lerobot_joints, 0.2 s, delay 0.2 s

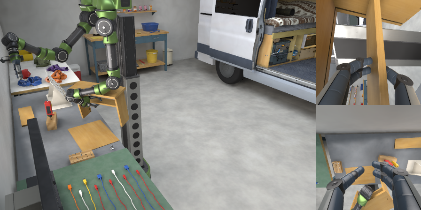R joints -20 46 77 41 -107 122, 643 63 511, 0 0 -100, 10 -99 0, 17, tips 0 -18 146, 12 16 147, -12 17 147. L joints -30 -8 86 28 -112 -141, 136 45 227, -99 -12 -10, 10 -1 -99, 8, tips 0 25 147, 12 1 142, -12 0 140. Torso joints 827. Base. Camera 560 1872 1045, -41 -80 -43, -89 46 -1
{"right_j1.pos": -20.1, "right_j2.pos": 46.4, "right_j3.pos": 77.2, "right_j4.pos": 40.6, "right_j5.pos": -106.6, "right_j6.pos": 122.2, "right_grip.pos": 14, "right_thumb_x.pos": 0.0, "right_thumb_y.pos": -17.9, "right_thumb_z.pos": 145.6, "right_index_x.pos": 11.5, "right_index_y.pos": 16.4, "right_index_z.pos": 146.7, "right_middle_x.pos": -11.5, "right_middle_y.pos": 16.8, "right_middle_z.pos": 146.6, "left_j1.pos": -29.9, "left_j2.pos": -8.5, "left_j3.pos": 85.9, "left_j4.pos": 27.5, "left_j5.pos": -112.1, "left_j6.pos": -141.4, "left_grip.pos": 6, "left_thumb_x.pos": 0.0, "left_thumb_y.pos": 25.5, "left_thumb_z.pos": 146.9, "left_index_x.pos": 11.5, "left_index_y.pos": 1.1, "left_index_z.pos": 141.9, "left_middle_x.pos": -11.5, "left_middle_y.pos": 0.4, "left_middle_z.pos": 140.3, "t1.pos": 826.7, "forward.pos": 0.0, "left.pos": 0.0, "turn_left.pos": 0.0}

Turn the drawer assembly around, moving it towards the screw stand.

{"right_j1.pos": -19.6, "right_j2.pos": 46.3, "right_j3.pos": 77.1, "right_j4.pos": 41.0, "right_j5.pos": -106.6, "right_j6.pos": 121.9, "right_grip.pos": 14, "right_thumb_x.pos": 0.0, "right_thumb_y.pos": -18.5, "right_thumb_z.pos": 145.5, "right_index_x.pos": 11.5, "right_index_y.pos": 16.8, "right_index_z.pos": 146.8, "right_middle_x.pos": -11.5, "right_middle_y.pos": 17.1, "right_middle_z.pos": 146.8, "left_j1.pos": -30.0, "left_j2.pos": -8.0, "left_j3.pos": 87.1, "left_j4.pos": 27.2, "left_j5.pos": -114.3, "left_j6.pos": -140.6, "left_grip.pos": 0, "left_thumb_x.pos": 0.0, "left_thumb_y.pos": -27.5, "left_thumb_z.pos": 112.2, "left_index_x.pos": 11.5, "left_index_y.pos": 22.4, "left_index_z.pos": 127.7, "left_middle_x.pos": -11.5, "left_middle_y.pos": 18.2, "left_middle_z.pos": 129.2, "t1.pos": 827.2, "forward.pos": -10.5, "left.pos": 32.8, "turn_left.pos": 1.6}
